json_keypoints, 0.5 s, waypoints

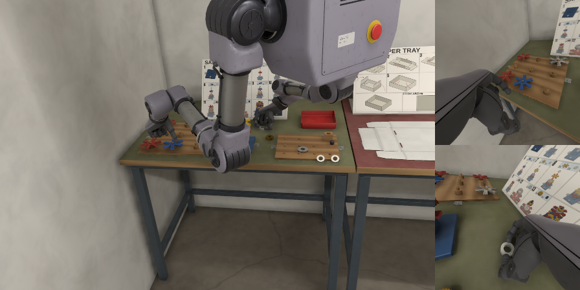R 565 -231 777, -8 40 -91, 99 11 -5, 13, tips 16 26 107, 22 64 109, 5 44 72, -11 40 64, -27 38 57. L 519 233 922, 3 -33 -94, -99 -16 2, 36, tips 15 -11 124, 24 -82 125, 5 -43 74, -11 -40 66, -27 -38 59. Base. Camera -588 647 1494, 77 -43 -47, -53 -84 -10
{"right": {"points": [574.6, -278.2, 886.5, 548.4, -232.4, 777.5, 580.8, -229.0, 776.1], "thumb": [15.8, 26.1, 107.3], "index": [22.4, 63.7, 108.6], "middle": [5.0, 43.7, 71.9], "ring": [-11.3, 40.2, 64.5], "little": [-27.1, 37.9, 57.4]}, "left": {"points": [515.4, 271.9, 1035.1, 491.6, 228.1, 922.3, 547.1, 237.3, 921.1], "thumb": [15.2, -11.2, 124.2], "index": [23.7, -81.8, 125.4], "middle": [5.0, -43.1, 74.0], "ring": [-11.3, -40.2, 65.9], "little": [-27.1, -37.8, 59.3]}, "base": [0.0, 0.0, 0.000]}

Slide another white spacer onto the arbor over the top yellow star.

{"right": {"points": [573.7, -261.9, 938.3, 550.3, -216.4, 829.3, 570.0, -212.7, 828.5], "thumb": [16.1, 29.5, 106.6], "index": [22.4, 59.9, 107.7], "middle": [5.0, 43.7, 66.2], "ring": [-11.4, 40.2, 58.7], "little": [-27.1, 37.7, 53.5]}, "left": {"points": [515.4, 271.8, 1035.1, 491.7, 228.0, 922.4, 547.1, 237.3, 921.2], "thumb": [15.1, -11.6, 124.5], "index": [23.9, -81.1, 125.2], "middle": [5.0, -43.1, 74.1], "ring": [-11.5, -40.1, 65.3], "little": [-27.1, -37.8, 59.4]}, "base": [0.0, -0.2, 0.000]}
